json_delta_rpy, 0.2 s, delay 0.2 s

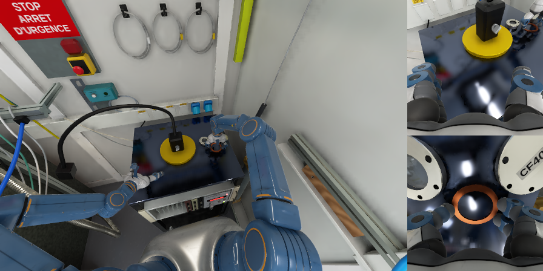R 600 -252 20, 0 -1 -100, -20 -98 1, 62, tips 0 -43 113, 15 42 115, -16 42 114. L 458 160 132, 76 -41 -50, -48 -88 0, 115, tips 0 72 116, 15 -71 117, -15 -71 117. Camera 55 -20 789, 64 -17 -75, -26 -97 0

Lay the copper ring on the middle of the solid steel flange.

{"right": {"grip": 0.37, "index": {"index_x": 0.0, "index_y": 3.5, "index_z": 1.4}, "middle": {"middle_x": 0.0, "middle_y": 2.7, "middle_z": 2.4}}}
